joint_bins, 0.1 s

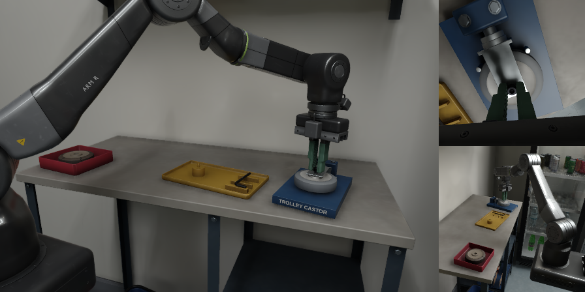R joints 41 56 47 0 77 163, 519 -494 77, 0 0 -100, -42 -91 0, 12. Torso joints 432. Base. Camera -221 -540 324, 89 36 -27, 38 -92 2

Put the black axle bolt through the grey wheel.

128 128 128 128 128 130 62 128 128 128 128
